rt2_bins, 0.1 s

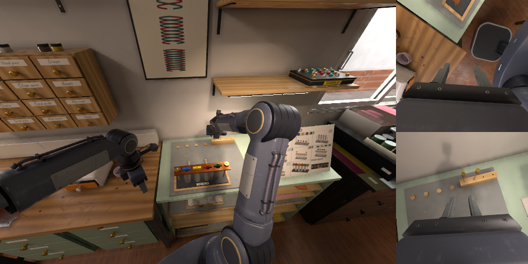R 555 -441 194, 48 -30 -82, -52 -86 1, 30. L 404 18 243, 0 0 -100, -99 -14 0, 60. Base. Camera 48 -42 737, 68 -37 -63, -48 -88 0

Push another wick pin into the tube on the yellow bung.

0 139 118 124 128 128 137 184 128 128 128 128 128 128 116 128 128 128
